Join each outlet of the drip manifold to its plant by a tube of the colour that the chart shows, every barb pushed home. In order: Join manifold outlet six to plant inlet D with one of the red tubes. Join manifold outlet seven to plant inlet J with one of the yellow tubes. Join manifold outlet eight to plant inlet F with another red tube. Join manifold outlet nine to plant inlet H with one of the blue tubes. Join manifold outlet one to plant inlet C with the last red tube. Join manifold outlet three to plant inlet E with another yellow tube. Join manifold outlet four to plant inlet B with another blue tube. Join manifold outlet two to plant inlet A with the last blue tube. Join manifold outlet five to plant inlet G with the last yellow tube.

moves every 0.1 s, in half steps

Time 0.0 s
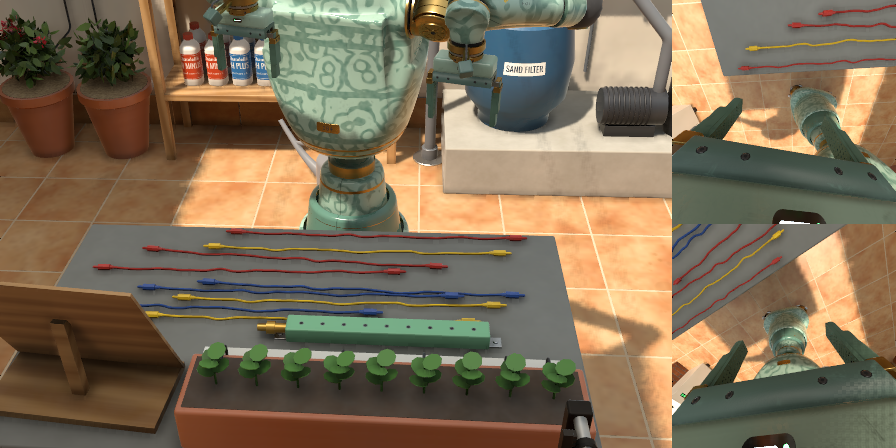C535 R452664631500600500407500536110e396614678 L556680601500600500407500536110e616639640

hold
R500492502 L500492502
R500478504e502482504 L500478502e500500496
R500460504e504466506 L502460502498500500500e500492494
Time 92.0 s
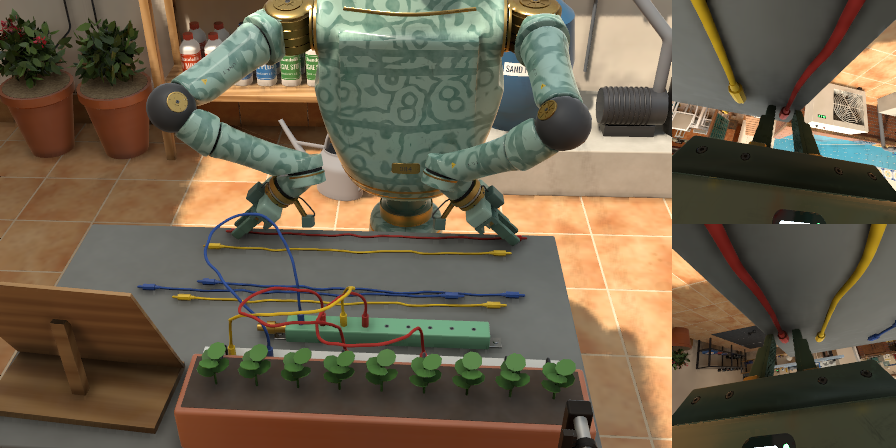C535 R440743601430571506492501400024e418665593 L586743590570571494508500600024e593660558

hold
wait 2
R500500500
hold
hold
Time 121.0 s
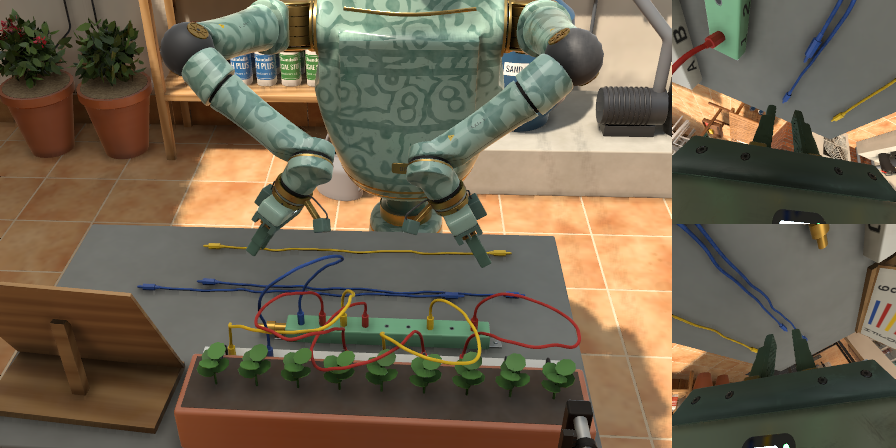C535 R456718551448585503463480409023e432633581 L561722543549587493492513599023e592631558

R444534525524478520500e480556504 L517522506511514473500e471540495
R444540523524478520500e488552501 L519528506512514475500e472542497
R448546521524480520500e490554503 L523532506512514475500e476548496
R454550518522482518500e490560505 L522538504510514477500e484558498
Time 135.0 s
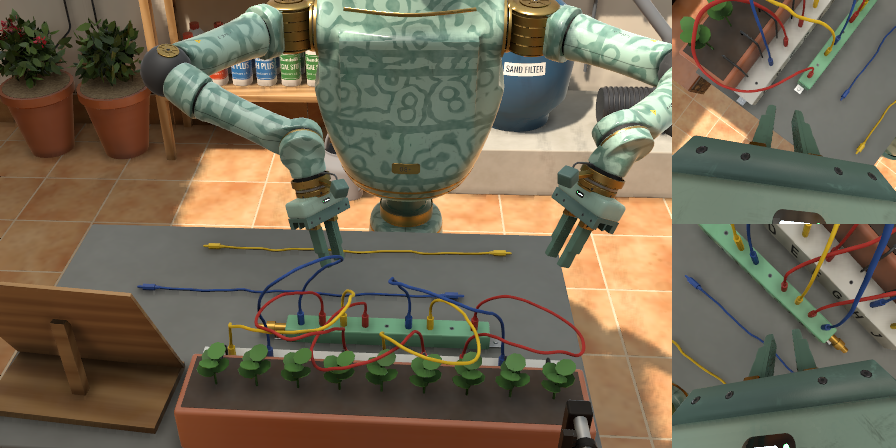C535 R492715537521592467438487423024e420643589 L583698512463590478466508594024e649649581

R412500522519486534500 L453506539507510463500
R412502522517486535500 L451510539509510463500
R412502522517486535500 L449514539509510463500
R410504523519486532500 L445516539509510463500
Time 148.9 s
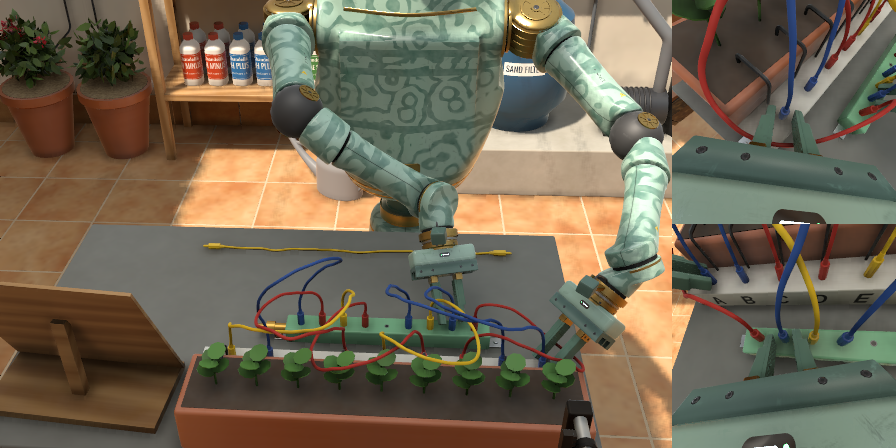C535 R546733516513570430402501483024e479656569 L577732487436570468455500589024e631676573

R498496504 L504494504
R497488510 L515480509498500502500
R496478518 L530462515
R495472529 L542450524
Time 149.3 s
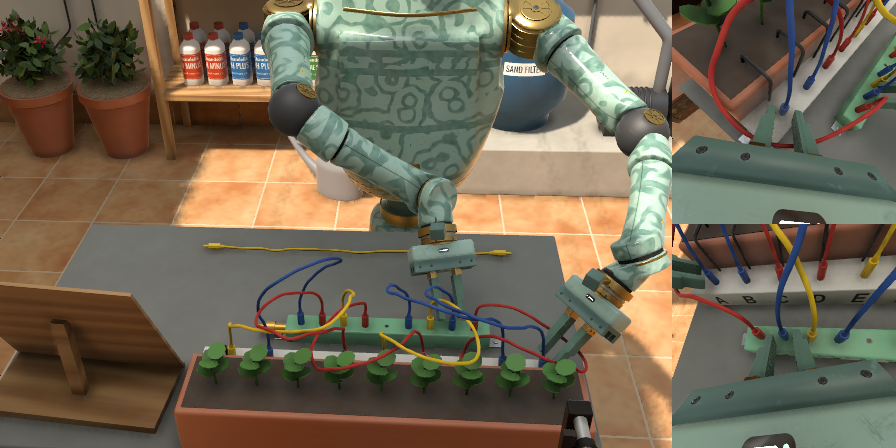C535 R545731517513570429402501483024e477655569 L580728489435569468455500589024e635675575

R493466535 L555438529
R494458541 L565428534
R494458541500500502500e492462499 L570422538
R492462539502498504500 L574420539
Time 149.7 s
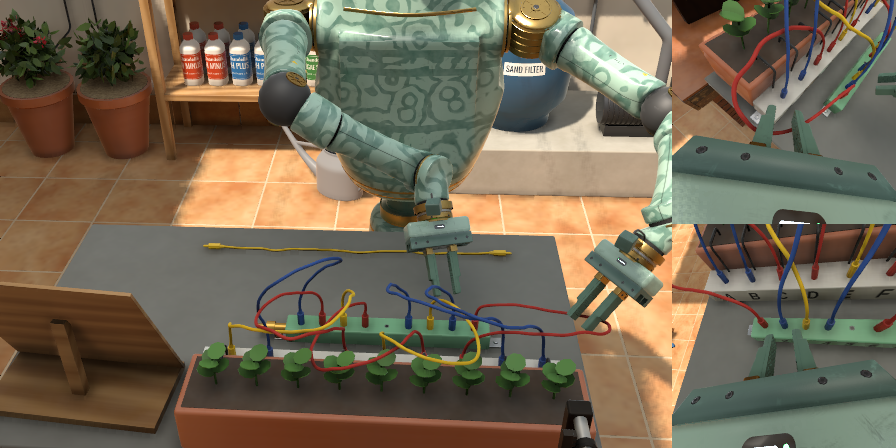C535 R544723525513570430402500482024e474649568 L593714495436569467455500589024e648667583

R487468537507494507500 L570424538502502498500
R478474538513490513500 L560434535503504492500
R466478539518486520500 L539448534504506484500
R452482543522482524500 L518466538506506477500
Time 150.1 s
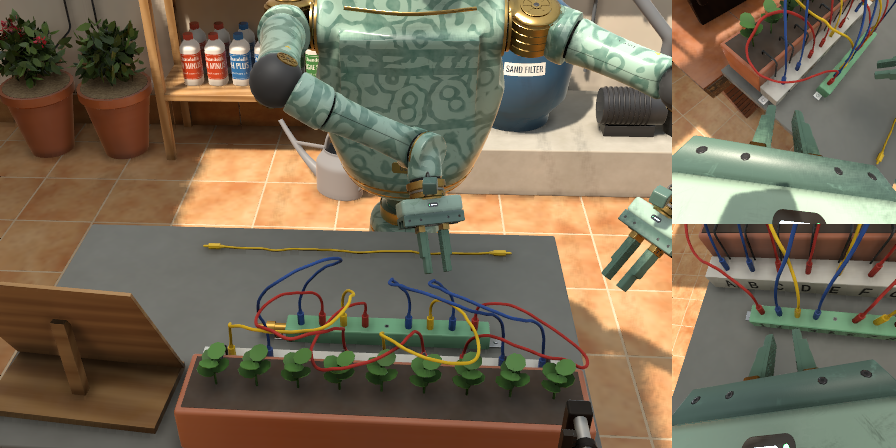C535 R540717533511576436403493475024e470640569 L605701502439573469456501590024e656659590

R442486546525480526500 L500480544505508471500
R436490546525480526500 L488488547505510469500
R432492547525480526500 L481494552507510469500
R428494547525480526500 L477496554507508469500
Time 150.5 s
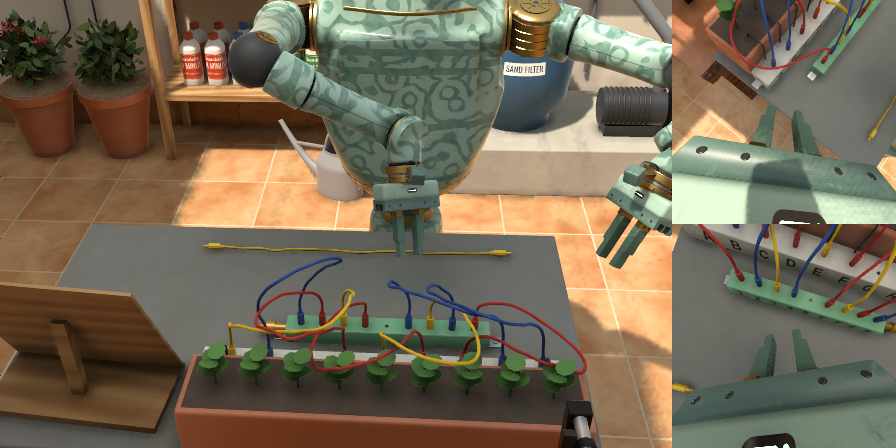C535 R527715543504587450410482460024e461631570 L604698512454585475462506592024e658655592

R426498547527480526500 L473500557507510467500
R424500545527480526500 L469504559507510467500e495480488
R422500546525480526500 L463508560507510467500
R422500546525480526500 L462510562507510467500
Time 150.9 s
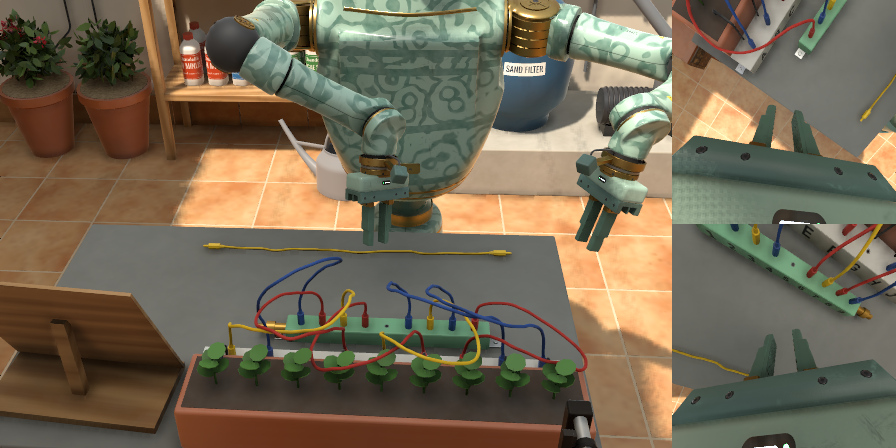C535 R511715552495594465421475444024e452626574 L598699524474595481470510595024e658651591

R420502546525480526500 L460510564509510465500
R420502546525480526500 L462514564509510465500
R418504546525480526500 L460516566509510465500
R418504544525480526500 L458518566507510467500
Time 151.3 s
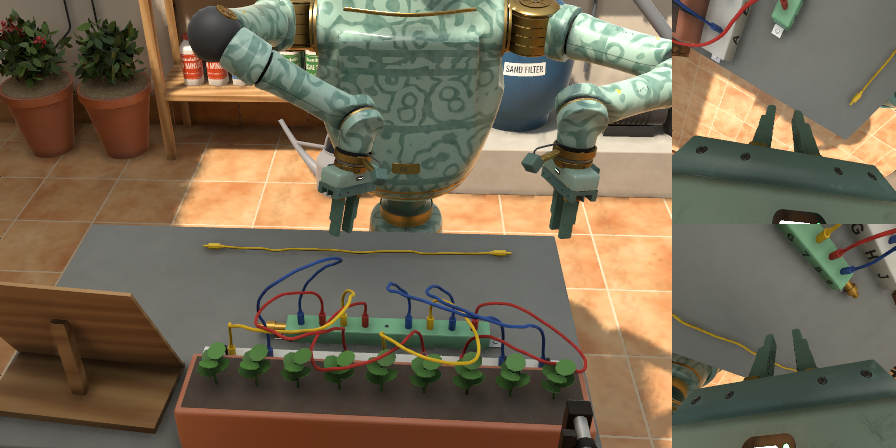C535 R495715561482596479435472429024e445623577 L590702537497599487479512597024e653649584

R418506544527480528500 L458522566507510467500
R418508544525480526500 L458524564509510465500
R416510544525478526500e465512513 L458526564509510465500
R416510544525478526500e457536512 L458526564507510465500
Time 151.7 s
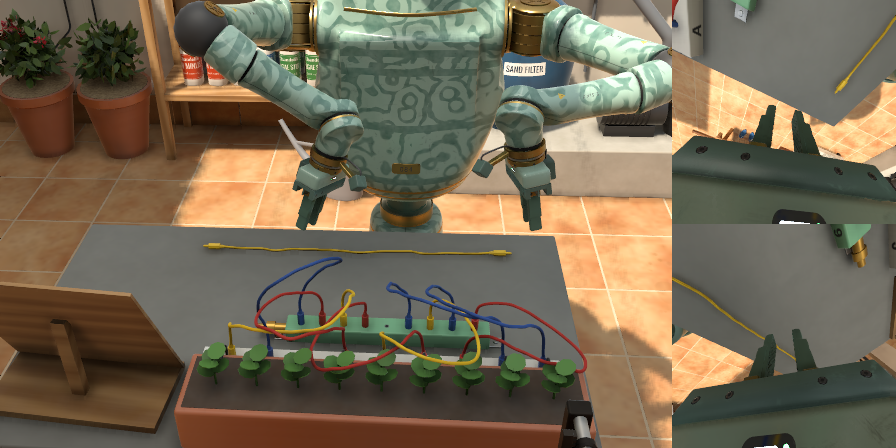C535 R478717570467594491452475416024e438623580 L581707550520598491489511599024e641646573

R418512542525480528500e451546513 L458530566507510465500
R418514542523480526500e457548514 L460532564507510465500
R418520542525480526500e457556516 L464540564509510465500
R419522540525480526500e460556518 L465540560509508467500
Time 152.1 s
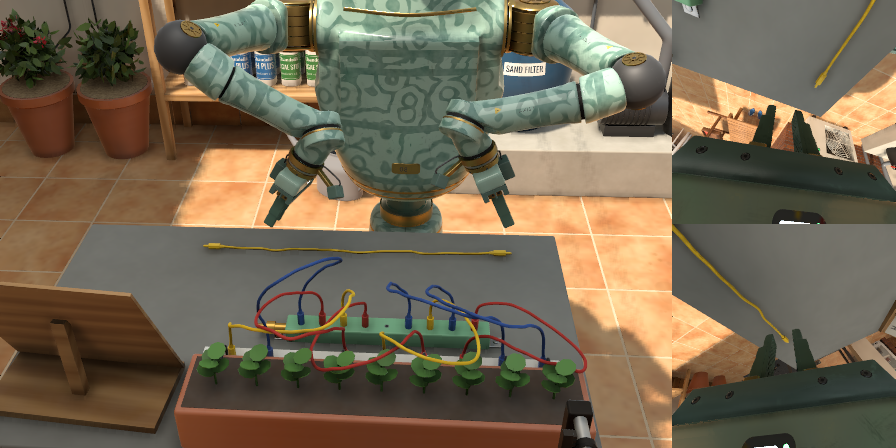C535 R461720578451587500469483407024e428632584 L573714564543590493499508600024e619643561

R419528540525480528500e460566520 L469548557509508467500
R419534538523478528500e458576526 L473556555507510467500
R427540533522480524500e466570525 L480560548507510469500
R438544526520482520500e482558518 L491560537506508473500
